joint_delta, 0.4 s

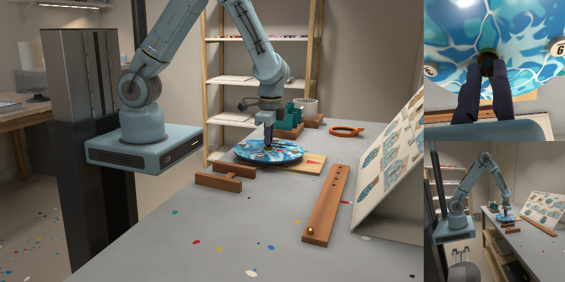R joints -8 31 -8 120 -1 34 -15, 493 14 62, 1 0 -100, -1 100 0, 15. Torso joints 524. Base. Camera 766 -926 364, -42 86 -30, 90 43 -1

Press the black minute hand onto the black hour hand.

R503494502500497511496485 T499
